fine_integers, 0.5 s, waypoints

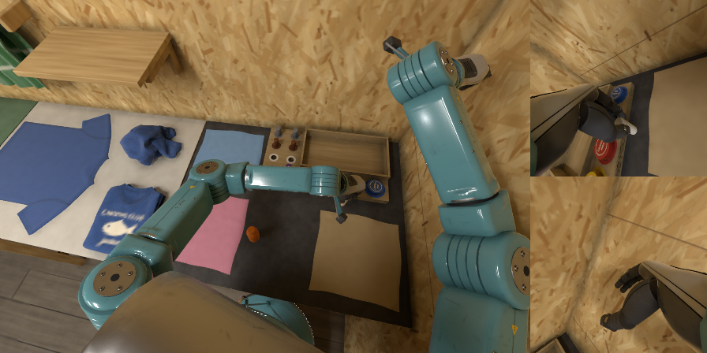R 715 -92 403, 49 -1 -87, 59 -73 34, 58, tips 15 10 124, 21 83 126, 4 83 126. L 547 -22 82, 0 -1 -100, -86 52 -1, 11, tips 15 -34 125, 21 -60 126, 4 -60 125. Base. Camera 189 11 781, 38 28 -88, 50 -86 -6
71479,-9167,40263,26660,10466,6860,5755,1498,1035,12441,2099,8276,12555,446,8304,12559,54672,-2240,8155,15406,-27348,163,1058,1507,-3450,12451,2083,-6001,12598,394,-6014,12521,0,0,0

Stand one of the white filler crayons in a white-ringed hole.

71473,-9161,40263,26660,10466,6858,5802,1506,1044,12443,2095,8295,12556,450,8304,12558,58842,3458,12270,15969,-27086,-5,0,1702,-4554,12151,2083,-5102,12299,393,-5715,12421,-20,17,0
